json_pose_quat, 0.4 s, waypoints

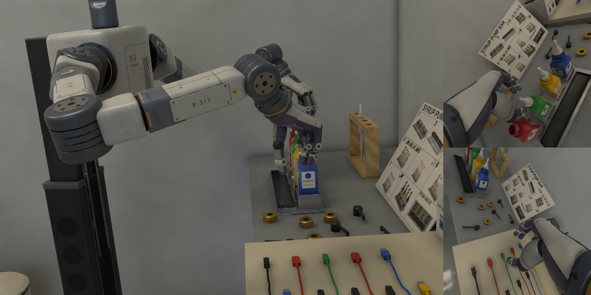R 560 -280 271, 0 1 -100, 61 79 0, 53, tips 15 13 124, 24 81 126, 7 81 125, -10 40 66, -21 39 59. L 513 333 234, -1 0 -100, -95 32 1, 39, tips 15 -19 124, 24 -73 125, 6 -74 124, -10 -42 59, -22 -40 54. Base. Camera 667 -1284 587, -24 94 -26, 97 23 -9
{"right": {"position": [0.560, -0.280, 0.271], "rotation": [0.000, -0.323, -0.946, -0.003], "gripper": 0.053, "thumb": [0.015, 0.013, 0.124], "index": [0.024, 0.081, 0.126], "middle": [0.007, 0.081, 0.125], "ring": [-0.010, 0.040, 0.066], "little": [-0.021, 0.039, 0.059]}, "left": {"position": [0.513, 0.333, 0.234], "rotation": [0.003, 0.585, -0.811, -0.002], "gripper": 0.039, "thumb": [0.015, -0.019, 0.124], "index": [0.024, -0.073, 0.125], "middle": [0.006, -0.074, 0.124], "ring": [-0.010, -0.042, 0.059], "little": [-0.022, -0.040, 0.054]}, "base": [0.000, 0.000, 0.000]}

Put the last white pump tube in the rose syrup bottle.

{"right": {"thumb": [0.016, 0.013, 0.124], "index": [0.024, 0.081, 0.125], "ring": [-0.010, 0.040, 0.065], "little": [-0.021, 0.039, 0.060]}, "left": {"position": [0.560, 0.386, 0.265], "rotation": [0.004, 0.663, -0.748, -0.001], "gripper": 0.042, "thumb": [0.015, -0.018, 0.124], "index": [0.023, -0.075, 0.125], "middle": [0.006, -0.075, 0.126], "ring": [-0.010, -0.041, 0.065], "little": [-0.021, -0.039, 0.058]}}
